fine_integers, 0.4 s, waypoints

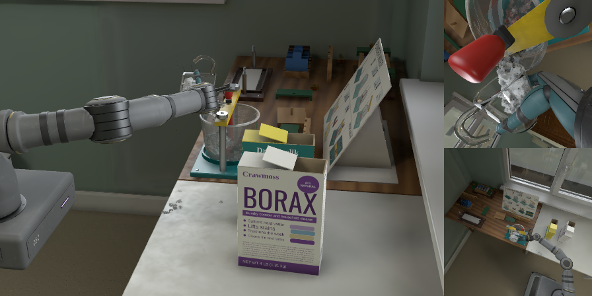R 388 547 202, -28 92 27, -20 22 -95, 81, tips 12 -11 103, 17 84 105, 2 81 106. Base. Camera 744 -1123 821, -15 89 -42, 99 16 -1
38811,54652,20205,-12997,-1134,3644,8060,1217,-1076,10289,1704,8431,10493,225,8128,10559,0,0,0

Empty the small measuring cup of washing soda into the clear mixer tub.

39766,54653,20641,-12438,869,5164,6638,1363,3395,10464,1662,5500,10610,330,5682,10228,-1,39,-10
